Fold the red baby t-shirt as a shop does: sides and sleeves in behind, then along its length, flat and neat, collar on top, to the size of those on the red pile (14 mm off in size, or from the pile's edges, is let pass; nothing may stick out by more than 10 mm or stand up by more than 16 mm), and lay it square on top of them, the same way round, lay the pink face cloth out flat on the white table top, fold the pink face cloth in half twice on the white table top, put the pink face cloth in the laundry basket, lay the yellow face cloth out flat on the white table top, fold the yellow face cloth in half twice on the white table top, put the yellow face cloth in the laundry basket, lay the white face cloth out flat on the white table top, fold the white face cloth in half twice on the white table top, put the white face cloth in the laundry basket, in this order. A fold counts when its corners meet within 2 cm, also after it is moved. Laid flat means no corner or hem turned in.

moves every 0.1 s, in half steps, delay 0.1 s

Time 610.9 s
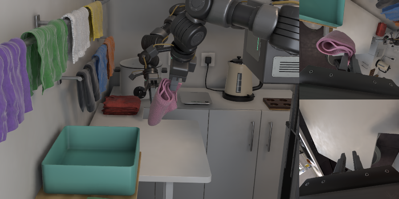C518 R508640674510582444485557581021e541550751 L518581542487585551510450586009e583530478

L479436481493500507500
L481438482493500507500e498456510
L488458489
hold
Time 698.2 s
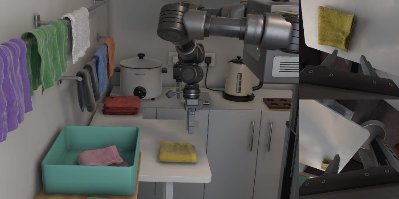C518 R542632672500595469579519558059e541547752 L541645610499598479503521598070e521539583

hold
hold
hold
L498500499
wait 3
L502512504513500499500
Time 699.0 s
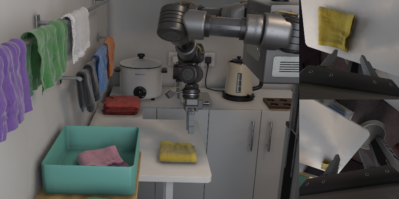C518 R542632672500595469579519558059e541547752 L541645610499598479502521598070e521539583

L504524508524502500500
L504532508532502500500
L503528507529500501500
L501518506520500499500
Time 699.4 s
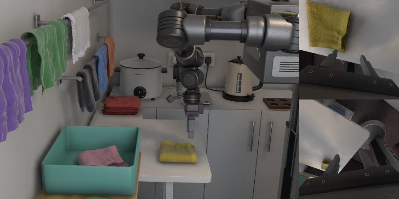C518 R542632672500595469579520558059e541547752 L542650611499600494503506600070e519543574

hold
hold
hold
hold
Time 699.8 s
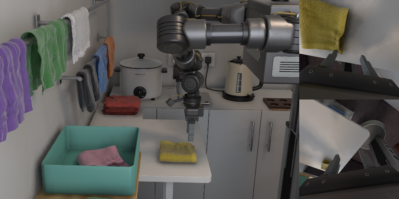C518 R542632672500595469579520558059e541547752 L542651612500600500504500600070e519546568

L499504497
L501508498
L500512500
L502512501
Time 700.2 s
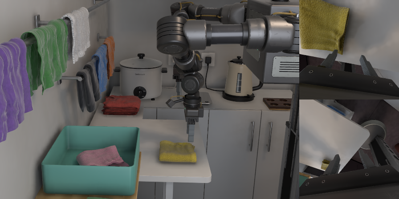C518 R542632672500595469579519559059e541547752 L542652612500600500503500600070e519547568

L500512500
L500512500
L498514499
L500514500
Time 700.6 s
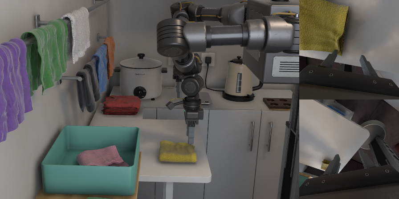C518 R542632672500595469579520558059e541547752 L542655612500600500503500600070e519549568

L500512500
L502512501
L500512500
L500514500
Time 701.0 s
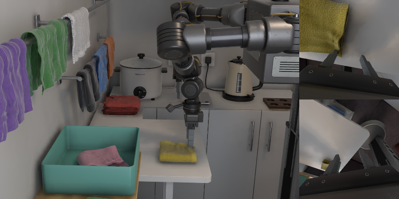C518 R542632672500595469579520558059e541547752 L542657612500600500504500600070e519551568

L500514500501498498500
hold
L500498500500500500500
hold
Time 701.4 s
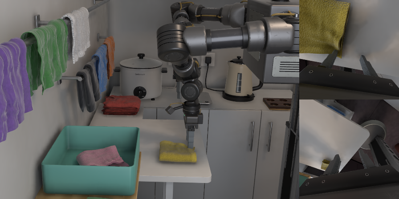C518 R542632672499595469579520559059e541547752 L542659612500600500503500600070e519553568

hold
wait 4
L500502500
L500504500
hold
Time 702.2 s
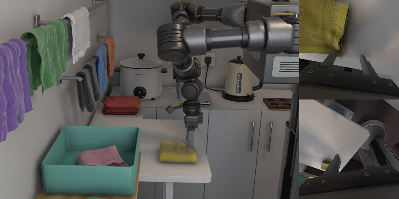C518 R542632672500595469579520558059e541547752 L542658612500600500503500600070e519553568

L500504500
L500504500
hold
L500504500
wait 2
L498488499
L498476499503500499500
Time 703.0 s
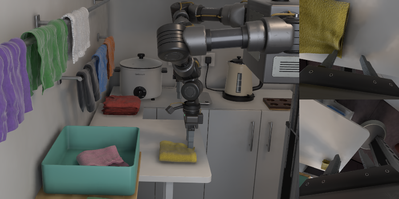C518 R542632672499595469579520558059e541547752 L542659612500600499503501600070e519553569

L497466498
L496464495503500499500
L485462480
L476464468
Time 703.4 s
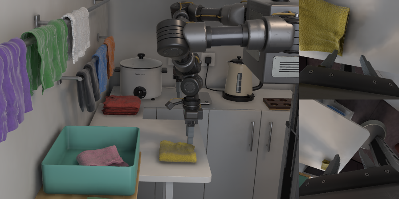C518 R542632672500595469579519558059e541547752 L541653612500600501503499600070e519548566

L479476474
L489490488
hold
hold
